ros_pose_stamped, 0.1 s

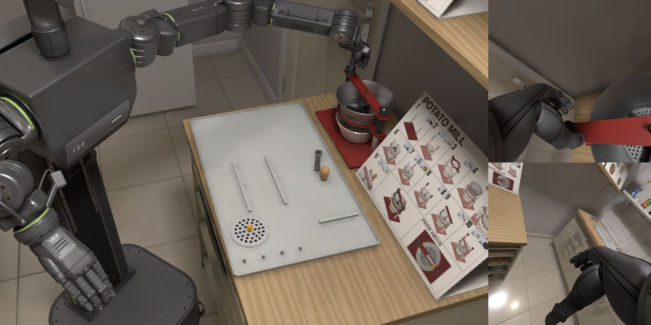R 402 -299 318, 0 0 -100, 100 0 0, 81, tips 13 -10 103, 18 89 104, 3 90 105, -11 90 102, -24 88 86. L 460 709 182, -1 0 -100, -19 -98 0, 41, tips 12 -12 104, 17 -66 105, 3 -66 105, -11 -66 102, -23 -68 92. Base. Camera 848 -521 1012, -38 60 -70, 84 54 0
right_pose: {position: {x: 0.4018, y: -0.2992, z: 0.3178}, orientation: {x: -0.707, y: -0.707, z: 0.002, w: 0.000}}
right_gripper: {position: 0.0806}
right_thumb: {thumb_x: 0.0125, thumb_y: -0.0104, thumb_z: 0.1033}
right_index: {index_x: 0.0177, index_y: 0.0890, index_z: 0.1043}
right_middle: {middle_x: 0.0033, middle_y: 0.0896, middle_z: 0.1053}
right_ring: {ring_x: -0.0105, ring_y: 0.0899, ring_z: 0.1022}
right_little: {little_x: -0.0237, little_y: 0.0878, little_z: 0.0858}
left_pose: {position: {x: 0.4599, y: 0.7086, z: 0.1825}, orientation: {x: 0.995, y: -0.097, z: -0.003, w: 0.001}}
left_gripper: {position: 0.0414}
left_thumb: {thumb_x: 0.0123, thumb_y: -0.0124, thumb_z: 0.1044}
left_index: {index_x: 0.0174, index_y: -0.0663, index_z: 0.1055}
left_middle: {middle_x: 0.0034, middle_y: -0.0665, middle_z: 0.1053}
left_ring: {ring_x: -0.0107, ring_y: -0.0664, ring_z: 0.1020}
left_little: {little_x: -0.0231, little_y: -0.0681, little_z: 0.0922}
base: {forward: 0.0000, left: 0.0000, turn_left: 0.000}

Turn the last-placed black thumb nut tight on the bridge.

right_pose: {position: {x: 0.4011, y: -0.2986, z: 0.3183}, orientation: {x: -0.707, y: -0.707, z: 0.001, w: 0.001}}
left_pose: {position: {x: 0.4365, y: 0.7153, z: 0.1826}, orientation: {x: 0.995, y: -0.097, z: -0.002, w: 0.000}}
left_gripper: {position: 0.0410}
left_thumb: {thumb_x: 0.0122, thumb_y: -0.0123, thumb_z: 0.1047}
left_index: {index_x: 0.0174, index_y: -0.0661, index_z: 0.1054}
left_middle: {middle_x: 0.0037, middle_y: -0.0658, middle_z: 0.1055}
left_ring: {ring_x: -0.0107, ring_y: -0.0666, ring_z: 0.1023}
left_little: {little_x: -0.0230, little_y: -0.0682, little_z: 0.0921}
base: {forward: 0.0000, left: 0.0001, turn_left: 0.000}
